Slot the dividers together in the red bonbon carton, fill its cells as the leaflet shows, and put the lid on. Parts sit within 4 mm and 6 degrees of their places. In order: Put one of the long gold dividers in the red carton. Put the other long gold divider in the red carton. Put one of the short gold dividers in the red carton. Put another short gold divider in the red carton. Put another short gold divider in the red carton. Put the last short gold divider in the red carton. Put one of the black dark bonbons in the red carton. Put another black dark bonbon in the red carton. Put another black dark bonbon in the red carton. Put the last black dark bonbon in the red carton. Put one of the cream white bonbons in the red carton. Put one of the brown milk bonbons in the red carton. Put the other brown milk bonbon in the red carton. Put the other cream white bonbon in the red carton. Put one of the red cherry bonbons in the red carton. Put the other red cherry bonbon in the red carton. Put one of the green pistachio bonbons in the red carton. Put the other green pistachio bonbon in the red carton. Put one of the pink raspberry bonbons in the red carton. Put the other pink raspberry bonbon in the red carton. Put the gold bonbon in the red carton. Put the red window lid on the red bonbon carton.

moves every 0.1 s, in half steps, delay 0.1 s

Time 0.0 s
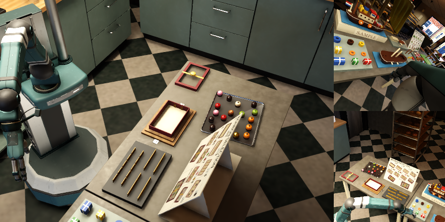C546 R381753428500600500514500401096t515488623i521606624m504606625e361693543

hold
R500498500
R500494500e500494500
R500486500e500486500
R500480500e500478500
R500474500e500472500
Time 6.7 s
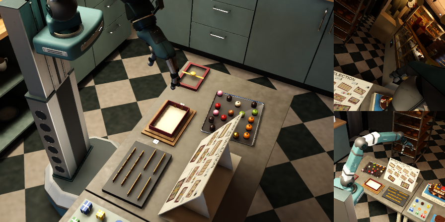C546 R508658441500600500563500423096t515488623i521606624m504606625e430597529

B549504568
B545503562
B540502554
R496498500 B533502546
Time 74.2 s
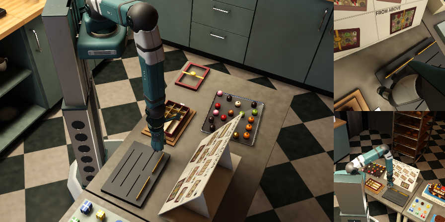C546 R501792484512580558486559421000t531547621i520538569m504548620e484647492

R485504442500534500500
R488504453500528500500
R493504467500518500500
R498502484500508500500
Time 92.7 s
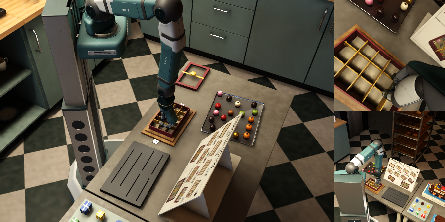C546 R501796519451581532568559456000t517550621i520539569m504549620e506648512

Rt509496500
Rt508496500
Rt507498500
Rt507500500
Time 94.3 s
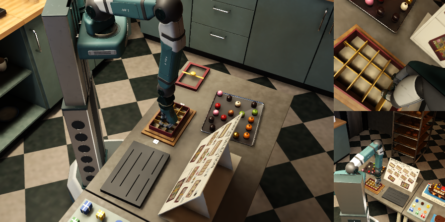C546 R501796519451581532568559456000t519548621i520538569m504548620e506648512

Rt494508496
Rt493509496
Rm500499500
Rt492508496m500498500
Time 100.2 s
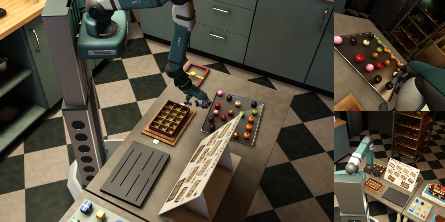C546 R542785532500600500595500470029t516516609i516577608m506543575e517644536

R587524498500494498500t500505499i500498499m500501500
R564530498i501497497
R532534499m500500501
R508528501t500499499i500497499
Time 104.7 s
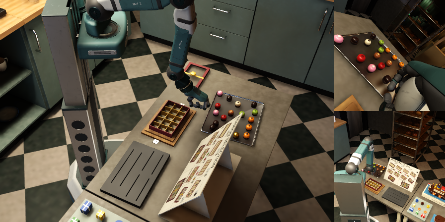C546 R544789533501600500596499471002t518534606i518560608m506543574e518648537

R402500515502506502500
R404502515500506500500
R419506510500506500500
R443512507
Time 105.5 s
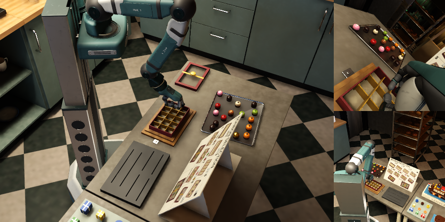C546 R515793537500600500594500466002t518534606i518560608m506543574e519658532

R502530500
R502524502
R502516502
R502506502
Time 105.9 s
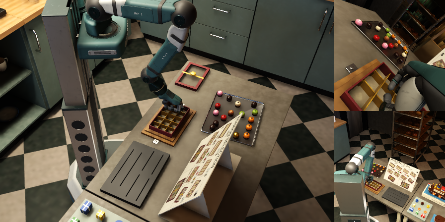C546 R515799537500600500594500466002t518534606i518560608m506543574e520665531

hold
hold
hold
R500482500t499489501i498511500
R506464497t499491499
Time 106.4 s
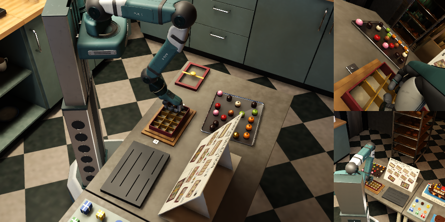C546 R515799537500600500594500466003t518534606i518560608m506543574e520665532

R536464483t499492500i499509500
R569472468t500496500
R592484458500502500500
R601492453
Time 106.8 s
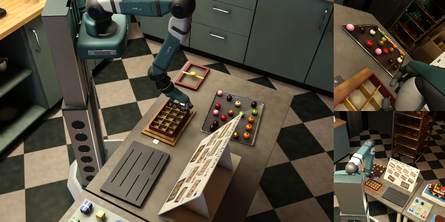C546 R526792533500600500594500466018t517524606i517571608m506543574e519655532

R605498452500502500500
R605498452500502500500
R603500453
R594504457
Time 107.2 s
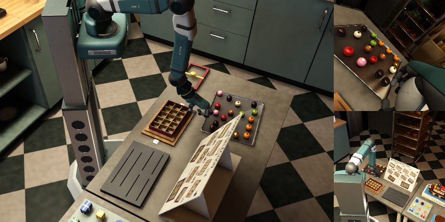C546 R548792523500600500593500464019t517523606i517571608m506543574e517651531

R563520470
R529534487
R508526497
hold
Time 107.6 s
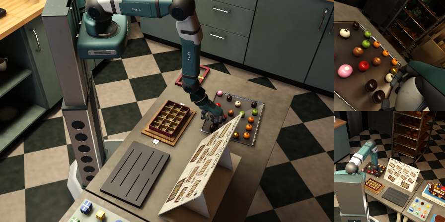C546 R560796518500600500593500464019t517523606i517571608m506543574e518656530

hold
hold
R502516498
R506532497
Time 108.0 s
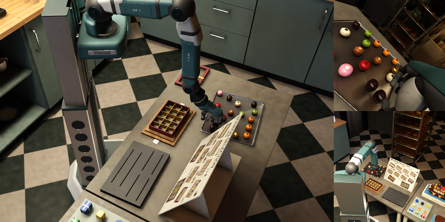C546 R560797518500600500593500464019t517523606i517571608m506543574e519657530

R506538497
R502534498500502500500
R498520498
hold
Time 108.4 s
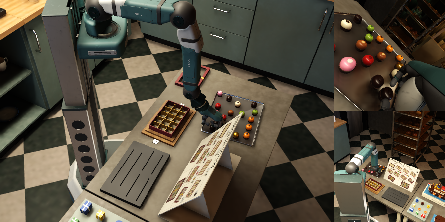C546 R561805517500600500593500464019t517523606i517571608m506544574e519664529

R500500500
R500500500500500500500
Rt500506500i500494500
R500500500i500498500
Rt500503499i500497499m500500498
Rt501507500i501495500m500500501
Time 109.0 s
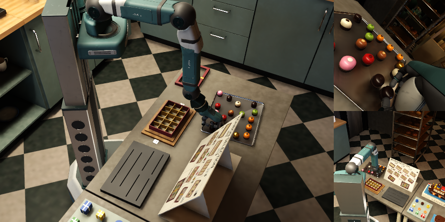C546 R561805517500600500593500464015t517526607i517568608m506543574e519665529

R500500502m500500501
Rt500498500i500500501m500500501
Rt500498498i500498498m500500499
Rm500500497
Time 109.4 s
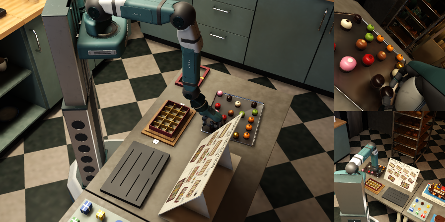C546 R561805517500600500593500464010t517529607i518567609m506543574e520665529

Rt500502499i500496499m500500497
Ri500497500m500500497
Ri500498500m500500497
Rm500500497
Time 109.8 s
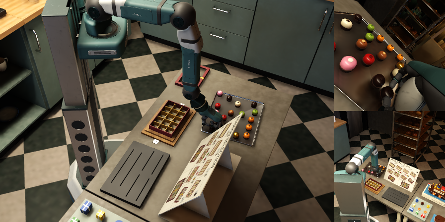C546 R561805517500600500593500464011t517528606i517565608m506544571e520665529

R500498500m500500497
R500486498m500500497
R500468498t501503499i501497499
R496440502
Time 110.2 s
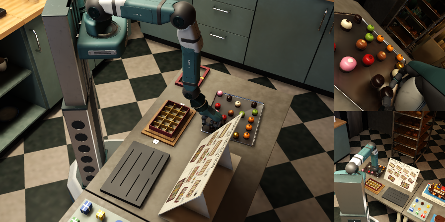C546 R561804517500600500593500464011t517528606i517565608m506544567e519664529

R485424507
R456440520
R424468535500498500500
R410486542
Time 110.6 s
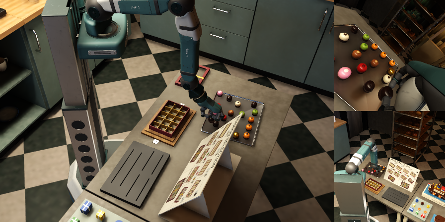C546 R556790519500600500593500464011t518528606i518565608m506544566e517651530

R406494543
R404498543
R404500543500498502500
R406500541
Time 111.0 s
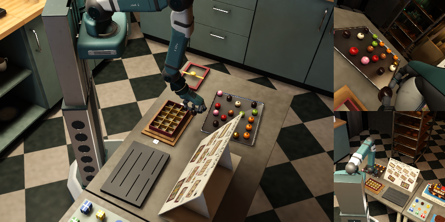C546 R536788528501600500593499464011t518528606i518565608m506544566e517648531

R412504538
R431510532
R456514522
R479522510500500500500
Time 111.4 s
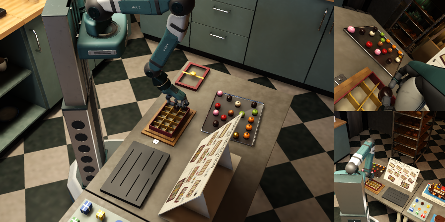C546 R518789536500600500594500465011t518528606i518565608m506544566e518653531

R494530503
R498532500
R500530500
R502526502500498500500
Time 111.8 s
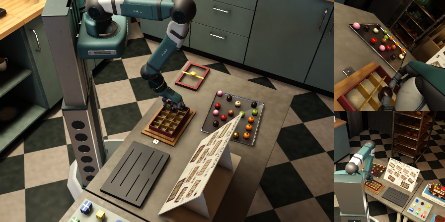C546 R515795537500600500594500466011t518528606i518565608m506544566e520661531

R502520504
R502510504
hold
R500500500
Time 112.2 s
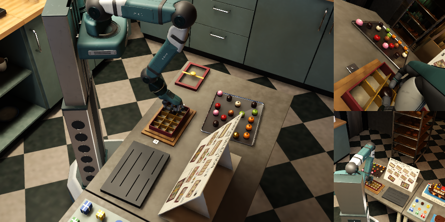C546 R515799538500600500594500466011t518528606i518565608m506544566e520665532

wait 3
Rt500502499i500498499
Rt499500500i500499500
Rt500498500i500502500
Rt500495501i500505500
Ri500506500m500500502
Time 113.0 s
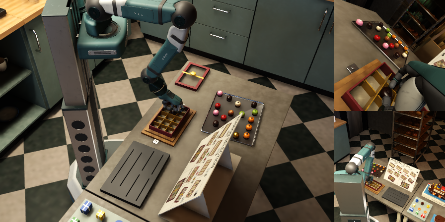C546 R515799538500600500594500466011t518528606i518565608m506544566e520665532

Rt499497500i499504500m500500504
Rm500500506
Rm500500505
R500492500m500500504
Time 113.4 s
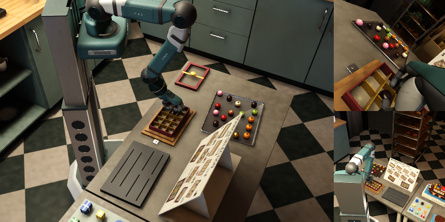C546 R515799538500600500594500466018t517524607i517570608m506543570e520665532

R500476500
R516466505500496500500
R546466518500488500500
R576476529500482500500
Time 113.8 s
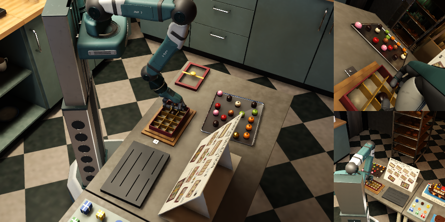C546 R516796538500600500594500467018t517523607i517570608m506543574e520660533

R591488537500480500500
R597496541500482500500
R598498543502482500500
R600498544500484500500
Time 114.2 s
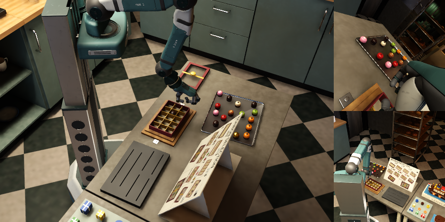C546 R535792545500600500598500481018t517523607i517570608m506543574e521652544

R600498544500484500500
R600498544500486500500
R598498543500488500500
R598500543500490498500
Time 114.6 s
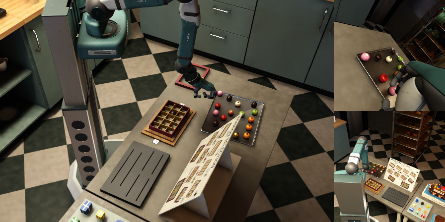C546 R556791554500600500600500492018t517523607i517570608m506543574e522651553

R598500543500490498500
R597500541500492500500
R595502541500492500500
R573514533500494498500
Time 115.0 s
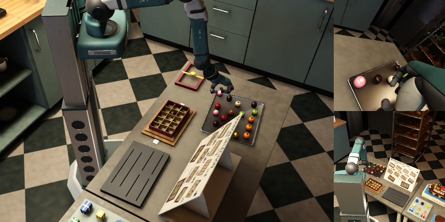C546 R577792563500600500600500500018t517523607i517570608m506543574e524654560

R541530518
R514530505
R500516502
hold
